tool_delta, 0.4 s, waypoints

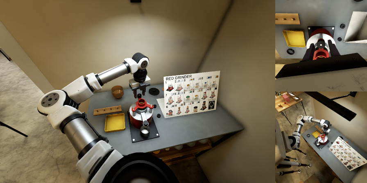R 12 435 427, 0 100 0, 91 0 42, 45. Base. Head 4 44. Camera 633, 0 69 72, 100 0 0

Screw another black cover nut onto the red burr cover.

R501504480500501494500 B501500500 E496501
